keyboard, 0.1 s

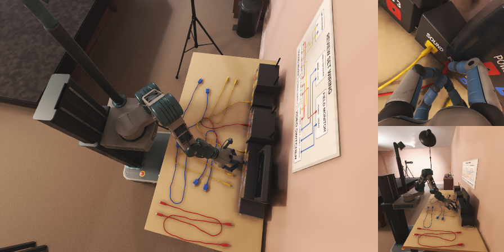R 151 1038 203, 72 68 -14, -19 0 -98, 12, tips 0 -15 157, 36 0 157, 0 16 157, 5 0 142. Base. Camera 1064, -9 92 38, 100 10 0

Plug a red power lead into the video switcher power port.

> a2 x1 ring 3 0 -1
